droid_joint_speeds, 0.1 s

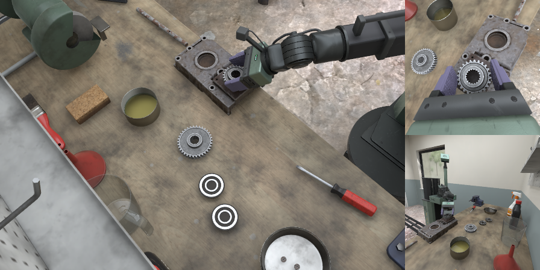R joints 33 66 66 -24 -41 -150, 588 -404 87, 50 -63 -60, -79 -62 0, 68. Torso joints 606. Camera 997 36 919, -24 -39 -89, -74 66 -9

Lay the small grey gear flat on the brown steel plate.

[0.02, 0.012, 0.012, 0.13, -0.11, -0.10, 0.39, -0.002]
